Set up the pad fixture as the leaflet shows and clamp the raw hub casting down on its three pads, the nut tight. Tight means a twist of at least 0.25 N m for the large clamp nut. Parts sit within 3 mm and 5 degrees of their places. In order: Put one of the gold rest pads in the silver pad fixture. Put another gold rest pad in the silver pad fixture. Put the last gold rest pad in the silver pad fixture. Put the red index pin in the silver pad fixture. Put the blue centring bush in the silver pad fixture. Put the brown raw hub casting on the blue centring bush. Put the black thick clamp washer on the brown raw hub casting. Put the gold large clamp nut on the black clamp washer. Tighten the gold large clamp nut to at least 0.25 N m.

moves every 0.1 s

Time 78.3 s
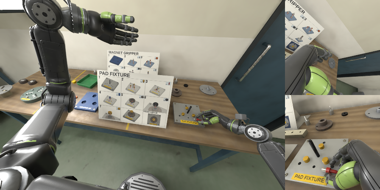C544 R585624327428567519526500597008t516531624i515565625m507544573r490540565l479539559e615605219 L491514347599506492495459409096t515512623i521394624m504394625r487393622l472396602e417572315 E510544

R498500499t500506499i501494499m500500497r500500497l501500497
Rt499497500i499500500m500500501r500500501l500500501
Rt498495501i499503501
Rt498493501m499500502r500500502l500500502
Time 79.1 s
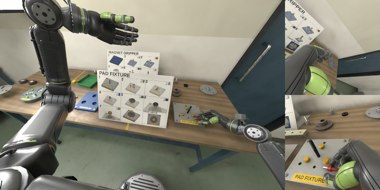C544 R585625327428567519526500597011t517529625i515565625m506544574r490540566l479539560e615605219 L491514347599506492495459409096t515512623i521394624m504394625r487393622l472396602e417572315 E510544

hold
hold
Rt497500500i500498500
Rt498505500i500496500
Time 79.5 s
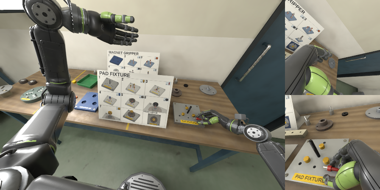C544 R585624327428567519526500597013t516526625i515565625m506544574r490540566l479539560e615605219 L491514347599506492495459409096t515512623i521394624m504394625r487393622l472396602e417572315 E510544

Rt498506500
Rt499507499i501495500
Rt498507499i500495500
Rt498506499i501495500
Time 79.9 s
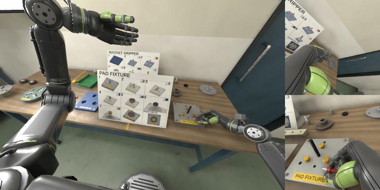C544 R585625327428567519526501597004t517532625i516560625m506544574r490540566l479539560e615605219 L491514347599506492495459409096t515512623i521394624m504394625r487393622l472396602e417572315 E510544

Ri501495500
Rt498502499i501497499
Rt498507498i501493498m500500498r500500498l500501498
Rt499510497i501491496m501500497r500500497l501500497
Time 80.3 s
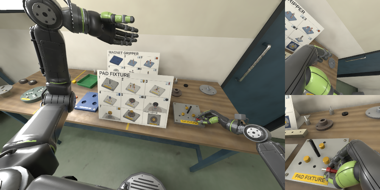C544 R585625327428567519526500597003t517533624i516558626m506544574r490540566l479539559e615605219 L491514347599506492495459409096t515512623i521394624m504394625r487393622l472396602e417572315 E510544

Rl501501497
Rt499511497i501491497m500500497r500500497l501501497
Rm500500497r500500497
Rm500500497l500500498
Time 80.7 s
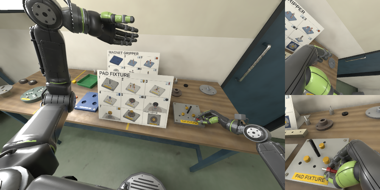C544 R585625327428567519526500597002t518534624i516557625m506544570r490540562l479540555e615605219 L491514347599506492495459409096t515512623i521394624m504394625r487393622l472396602e417572315 E510544

Rm500500497r500500497l500500498
hold
R499498499m500500497r500501497l500501498
R499497499
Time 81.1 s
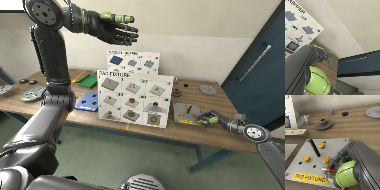C544 R585625327428567519526501597002t517534624i516557625m506544567r490541558l479541553e615605219 L491514347599506492495459409096t515512623i521394624m504394625r487393622l472396602e417572315 E510544

R500495499t499508498i501493498m500500497l500501498
R500492499t500504499i501496499m500501498r499501499
R499490499m500501500r499501501l500500501
R499490499m500500502
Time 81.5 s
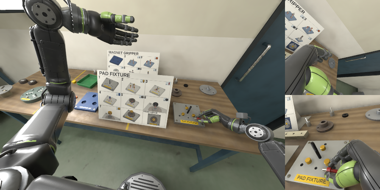C544 R585622327428567519526500597003t516534625i516558626m507545565r490542558l478541552e616604219 L491514347599506492495459409096t515512623i521394624m504394625r487393622l472396602e417572315 E510544

R500491500r500500502l500499502
R500493500m500499502
R499496499
hold
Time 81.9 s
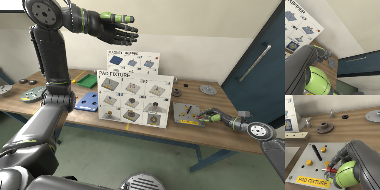C544 R585620327428567519526500597002t516534625i516558626m507544567r490542559l478540554e617603219 L491514347599506492495459409096t515512623i521394624m504394625r487393622l472396602e417572315 E510544

hold
R499498499500497497500
R498498500499494494500
R498497501499491492500
R498497501499489490500
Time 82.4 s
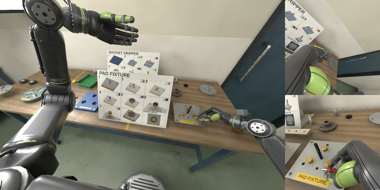C544 R585620327432572512518500598002t516534625i516558626m507544567r490542559l478540554e618601222 L491514347599506492496459409096t515512623i521394624m504394625r487393622l472396602e417572315 E510544

R497497501499488488500
R496497500499487487500
R495497500500487487500
R495496500501487487500
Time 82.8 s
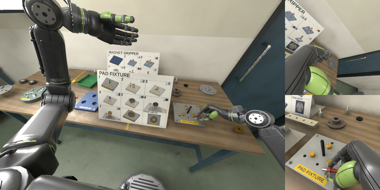C544 R584619327445584499498500600002t516534625i516558626m507544567r490542559l478540554e620598230 L491514347599506492496459409096t515512623i521394624m504394625r487393622l472396602e417572315 E510544

R495496500501486487500
R496497500502486487500
R495497500503487487500
R495497500503487488500
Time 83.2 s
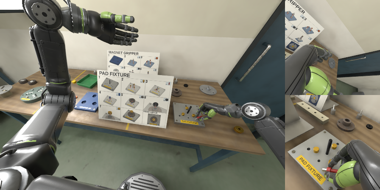C544 R583619327461592493480500598002t516534625i516558626m507544567r490542559l478540554e621595236 L491514347599506492496459409096t515512623i521394624m504394625r487393622l472396602e417572315 E510544

R495497499504487488500
R495497499505487488500
R495497498505486488500
R496497498505486488500
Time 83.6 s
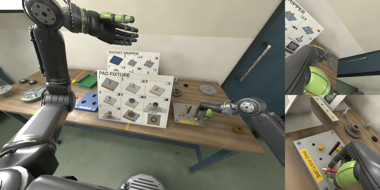C544 R582618327481598492461500592002t516534625i516558626m507544567r490542559l478540554e621594240 L491514347599506492495459409096t515512623i521394624m504394625r487393622l472396602e417572315 E510544

R496498498506487489500
R496498498507487490500
R496498498508487490500
R496498498508487490500
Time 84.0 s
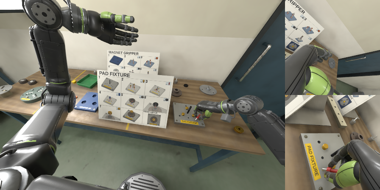C544 R581618327500600501441499581002t516534625i516558626m507544567r490542559l478540554e621593241 L491514347599506492495459409096t515512623i521394624m504394625r487393622l472396602e417572315 E510544

R496499497508487490500
R496499497509486490500
R495499498510486491500
R495499498510487492500
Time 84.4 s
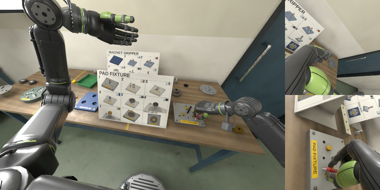C544 R580618327514598516425500566002t516534625i516558626m507544567r490542559l478540554e622592240 L491514347599506492495459409096t515512623i521394624m504394625r487393622l472396602e417572315 E510544

R494499498510487493500
R493500499510487493500
R493500500511487493500
R492500500512487494500
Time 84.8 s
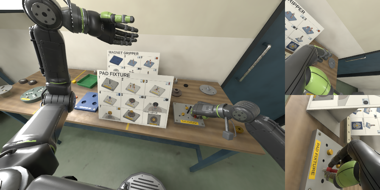C544 R578618328520592534413500550002t516534625i516558626m507544567r490542559l478540554e623592237 L491514347599506492495459409096t515512623i521394624m504394625r487393622l472396602e417572315 E510544

R491500500512487495500
R490501501512487495500
R491502501512487496500
R492502501511488497500
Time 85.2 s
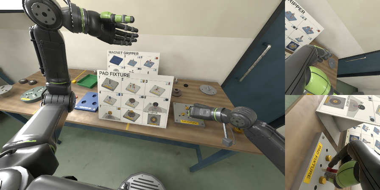C544 R574618329517583553405500532002t516534625i516558626m507544567r490542559l478540554e623593234 L491514347599506492495459409096t515512623i521394624m504394625r487393622l472396602e417572315 E510544

R494502501509490497500
R496503500507492498500
R498503499506494499500
R499502499504496499500
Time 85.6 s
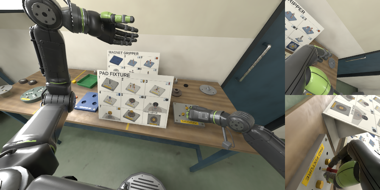C544 R572620330513575565402500519002t516534625i516558626m507544567r490542559l478540554e623593231 L491514347599506492495459409096t515512623i521394624m504394625r487393622l472396602e417572315 E510544

hold
hold
hold
R500499499500500502500
R500500498500500504500
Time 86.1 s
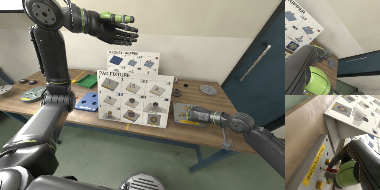C544 R572620330511575566402499518002t516534625i516558626m507544567r490542559l478540554e623593231 L491514347599506492495459409096t515512623i521394624m504394625r487393622l472396602e417572315 E510544

R500501498499500504500
R500501498499500503500
hold
hold
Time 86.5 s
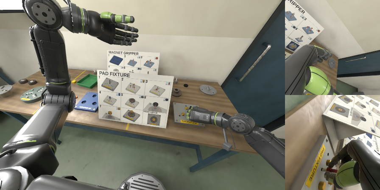C544 R572621330508576565402495518002t516534625i516558626m507544567r490542559l478540554e623593230 L491514347599506492495459409096t515512623i521394624m504394625r487393622l472396602e417572315 E510544

hold
R499499498
R499499498500500499500
R499500499
R499501499
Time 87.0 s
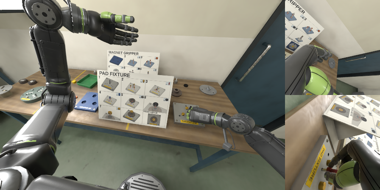C544 R572621330508576565402496518002t516534625i516558626m507544567r490542559l478540554e623593230 L491514347599506492495459409096t515512623i521394624m504394625r487393622l472396602e417572315 E510544

R500502499
R500502499
R499502499
R499503499
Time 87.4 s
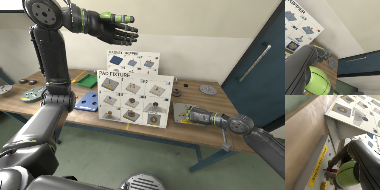C544 R572623330508576565402496518002t516534625i516558626m507544567r490542559l478540554e623593229 L491514347599506492495459409096t515512623i521394624m504394625r487393622l472396602e417572315 E510544

R499503499
R499502499
hold
hold
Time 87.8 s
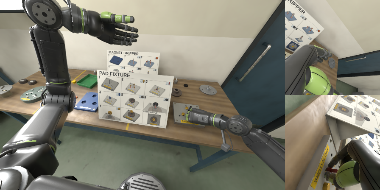C544 R572624330508576565402496518002t516534625i516558626m507544567r490542559l478540554e623594229 L491514347599506492495459409096t515512623i521394624m504394625r487393622l472396602e417572315 E510544

hold
R500499499t501502499i500498499
Rt500501500i500500501
Rt500498500i500502500
Rt500496500i500504500
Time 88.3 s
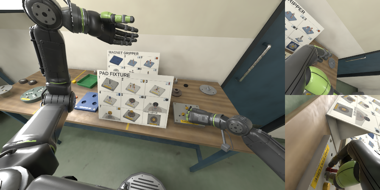C544 R572624330508576565402496518003t516533625i516560627m507544567r490542559l478540554e623594229 L491514347599506492495459409096t515512623i521394624m504394625r487393622l472396602e417572315 E510544

Rt499491500i499509499m500500502r500500502l500500501
Rm500499503r500498503l501499503
Ri499505500m500500505r500498503l501499504
Rt499500500m500499503r500499503l501499504
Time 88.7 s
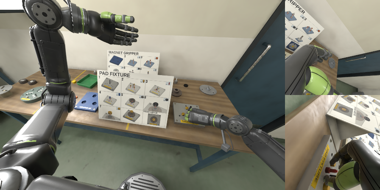C544 R572624330508576565402496518015t515525625i515568626m507543570r490540562l479539556e623594229 L491514347599506492495459409096t515512623i521394624m504394625r487393622l472396602e417572315 E510544

Rt500501500m500500502l500500502
Rm500500502r500500502l500500502
R499498499r500500502
R499497499
R499497499
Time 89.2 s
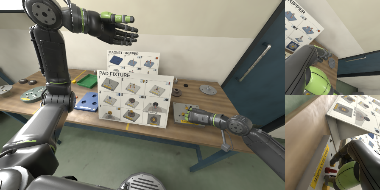C544 R572624330508576565402496518015t515526625i515568626m507543573r490540565l479539559e623594229 L491514347599506492495459409096t515512623i521394624m504394625r487393622l472396602e417572315 E510544

R500496499
R500496499
hold
hold
hold
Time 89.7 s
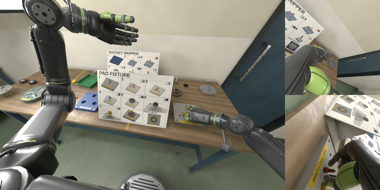C544 R572623330508576565402496518015t515526625i515568626m507543574r490540566l479539559e623593229 L491514347599506492495459409096t515512623i521394624m504394625r487393622l472396602e417572315 E510544

R499495498498502500500t500489500i500510500
R499490496494503501500t500483500i500516500
R501487494490505502500
R502486494487506502500i500508499
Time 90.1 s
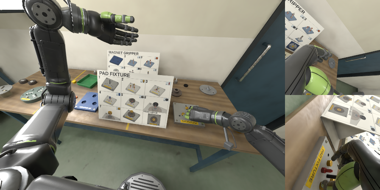C544 R572620328510581558403496523035t515512625i515582626m507543574r490540566l479539559e624592231 L491514347599506492495459409096t515512623i521394624m504394625r487393622l472396602e417572315 E510544

R503487494486507503500
R505490495485507504500
R506492496484508505500
R507493497484508505500
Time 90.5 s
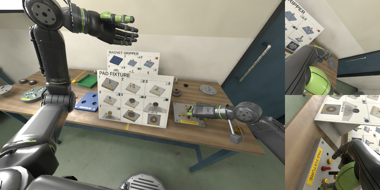C544 R574616326510592537406496534040t515509624i515584625m507543574r490540566l479539559e624589237 L491514347599506492495459409096t515512623i521394624m504394625r487393622l472396602e417572315 E510544

R509494498485508505500
R510496498485508506500
R510496497485508506500
R511496497485507507500
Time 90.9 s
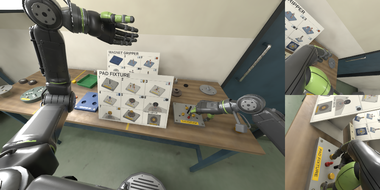C544 R578614324504599514411497546040t515509624i515584625m507543574r490540566l479539559e624588241 L491514347599506492495459409096t515512623i521394624m504394625r487393622l472396602e417572315 E510544

R512496497485507507500
R514495497486508507500
R516494495486508508500
R519493494486508509500
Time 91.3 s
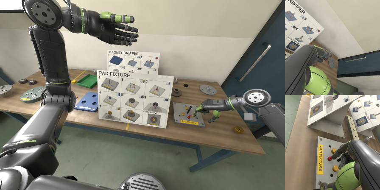C544 R584612322492599492418498557040t515509624i515584625m507543574r490540566l479539559e624586244 L491514347599506492495459409096t515512623i521394624m504394625r487393622l472396602e417572315 E510544

R522492493487508509500
R524491492487508509500
R525491492487508509500
R525491491488508510500
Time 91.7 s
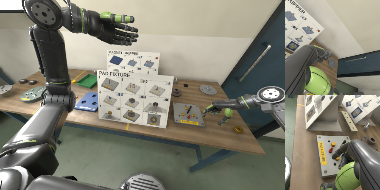C544 R594609318475594475426498567040t515509624i515584625m507543574r490540566l479539559e625584244 L491514347599506492495459409096t515512623i521394624m504394625r487393622l472396602e417572315 E510544

R525491491488508511500
R524492491488508511500
R522493492488507511500
R519494493489507510500
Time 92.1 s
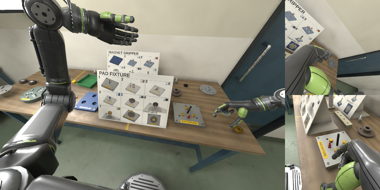C544 R604605314456582463435499576040t515509624i515584625m507543574r490540566l479539559e625583244 L491514347599506492496459409096t515512623i521394624m504394625r487393622l472396602e417572315 E510544

R514496494491506509500
R510497495492506509500
R505499497494505507500
R502500498496503505500
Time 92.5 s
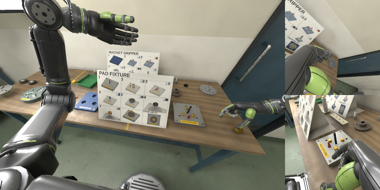C544 R608604312443571459441499581040t515509624i515584625m507543574r490540566l479539559e625583245 L491514347599506492496459409096t515512623i521394624m504394625r487393622l472396602e417572315 E510544

R500499499498501503500
hold
hold
hold
hold
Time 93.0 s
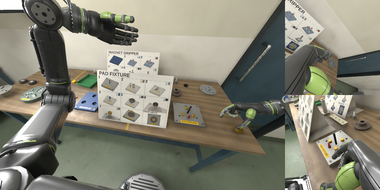C544 R609604312440568458443499582040t515509624i515584625m507543574r490540566l479539559e625583245 L491514347599506492495459409096t515512623i521394624m504394625r487393622l472396602e417572315 E510544

hold
R498499498
hold
hold
R499498499
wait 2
Li499500500m500507500r500502500
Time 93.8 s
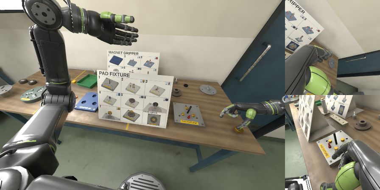C544 R609604312440568458443499582040t515509624i515584625m507543574r490540566l479539559e625583245 L491514347599506492495459409096t515512623i521394624m504394625r487393622l472396602e417572315 E510544

Li497500500m500533494r500520501l501508504
Li495500500m501555473r501552487l503537506
Li495500500m502551457r502563458l507561486
Lm502528460r502543447l506554460
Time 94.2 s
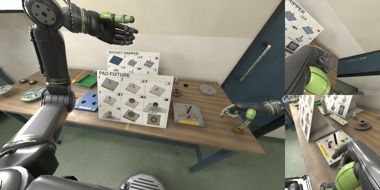C544 R609604312440568458443499582040t515509624i515584625m507543574r490540566l479539559e625583245 L491514347599506492495459409075t515512623i516395624m505448600r488445608l474434608e417572315 E510544

Lm501509478r502515460l505527455
Lm500502492r501501486l501504473
Lm500501495r500500498l500500491
Lr500500498
